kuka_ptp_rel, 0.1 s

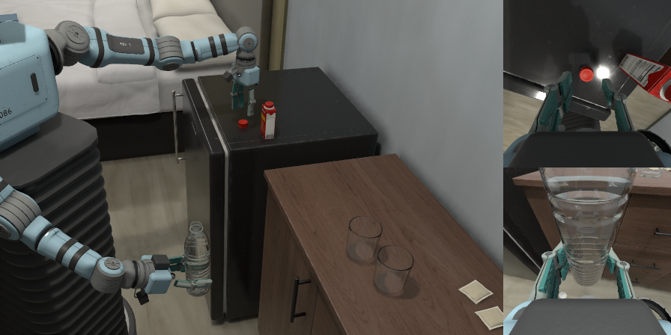R joints 29 -11 42 65 -44 -93, 538 60 782, 51 76 -39, 83 -56 0, 57. L joints 43 61 43 41 -102 29, 327 637 922, 0 0 -100, 94 -34 0, 52. Torso joints 342. Camera 1050 -658 1717, -38 72 -57, 87 49 4

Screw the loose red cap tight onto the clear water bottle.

R: GRIP(52.4)
L: PTP_REL {A1 -0.84, A2 -0.69, A3 -1.08, A4 0.03, A5 1.65, A6 -0.30}
L: GRIP(46.8)
